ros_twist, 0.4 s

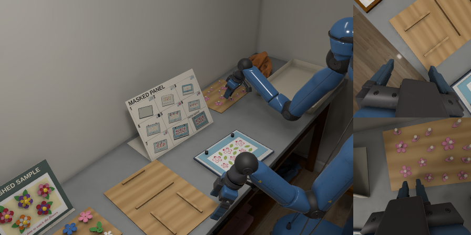R 506 -548 71, 34 -21 -92, -53 -85 0, 22. L 547 262 122, 42 1 -91, 5 -100 0, 94. Base. Camera 536 1093 1107, 13 -80 -59, -99 -12 -4

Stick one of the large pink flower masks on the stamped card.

right_twist: {linear: {x: 0.024, y: -0.231, z: -0.018}, angular: {x: 0.06, y: 0.07, z: -0.16}}
right_gripper: {position: 0.022}
left_twist: {linear: {x: 0.000, y: 0.000, z: 0.000}, angular: {x: 0.00, y: 0.00, z: 0.00}}
left_gripper: {position: 0.094}
cmd_vel: {linear: {x: 0.000, y: 0.000}, angular: {z: 0.000}}
